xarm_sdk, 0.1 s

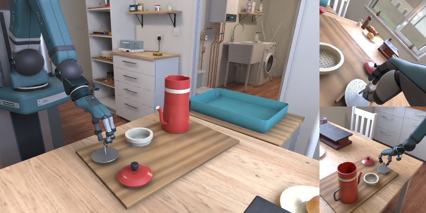R 501 -118 830, 12 -4 -99, 95 -29 12, 27, tips 15 26 124, 21 68 125, 4 68 125. Camera 888 -608 1162, -36 87 -35, 92 39 2
arm.set_servo_cartesian([500.7, -118.5, 829.8, 172.9, 0.0, 73.1])
arm.set_gripper_position(236)
arm.move_thumb(14.8, 26.1, 124.4)
arm.move_index(21.3, 67.9, 125.3)
arm.move_middle(4.1, 67.6, 125.2)

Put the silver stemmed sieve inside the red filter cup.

arm.set_servo_cartesian([500.1, -118.9, 829.0, 172.9, 0.0, 73.0])
arm.move_thumb(14.9, 26.0, 124.4)
arm.move_index(21.3, 68.0, 125.3)
arm.move_middle(4.2, 67.7, 125.1)
